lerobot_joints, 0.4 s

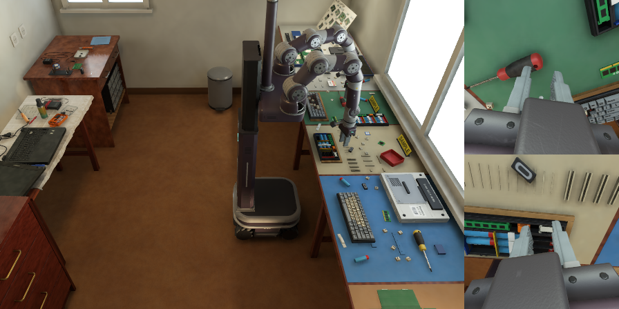R joints -7 33 50 89 1 8 -11, 381 -147 96, 1 0 -100, 29 -96 0, 31. L joints 17 66 10 73 1 32 -53, 516 329 96, -1 -1 -100, -58 -82 1, 31. Torso joints 800. Base. Camera -266 -1765 1435, 1 75 -66, 100 -1 0
{"right_j1.pos": -7.3, "right_j2.pos": 32.8, "right_j3.pos": 49.8, "right_j4.pos": 89.1, "right_j5.pos": 1.3, "right_j6.pos": 7.8, "right_j7.pos": -10.7, "right_grip.pos": 33, "left_j1.pos": 17.2, "left_j2.pos": 65.9, "left_j3.pos": 9.9, "left_j4.pos": 72.9, "left_j5.pos": 0.7, "left_j6.pos": 31.6, "left_j7.pos": -53.0, "left_grip.pos": 33, "t1.pos": 800.1, "forward.pos": 0.0, "left.pos": 0.0, "turn_left.pos": 0.0}

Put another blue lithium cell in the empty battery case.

{"right_j1.pos": -7.3, "right_j2.pos": 32.4, "right_j3.pos": 50.0, "right_j4.pos": 89.6, "right_j5.pos": 1.3, "right_j6.pos": 7.4, "right_j7.pos": -10.7, "right_grip.pos": 33, "left_j1.pos": 17.2, "left_j2.pos": 65.3, "left_j3.pos": 10.2, "left_j4.pos": 73.6, "left_j5.pos": 0.7, "left_j6.pos": 31.1, "left_j7.pos": -53.1, "left_grip.pos": 33, "t1.pos": 800.1, "forward.pos": 92.9, "left.pos": 51.2, "turn_left.pos": 0.2}
